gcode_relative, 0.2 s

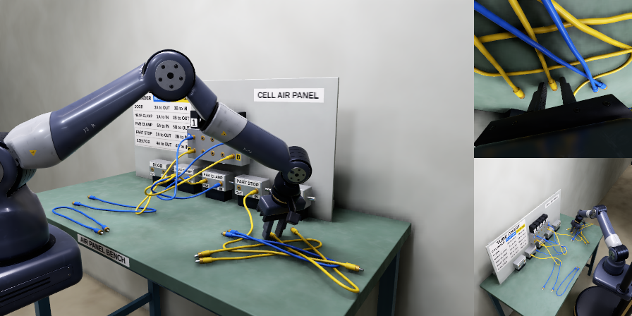R 577 -284 15, 18 38 -91, -90 45 1, 28. Base. Camera -146 -756 390, 76 62 -20, 63 -77 -1

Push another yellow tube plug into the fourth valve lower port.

G91 G1 X-0.7 Y0.1 Z0.0 A0.0 B0.0 C0.0 S0.3
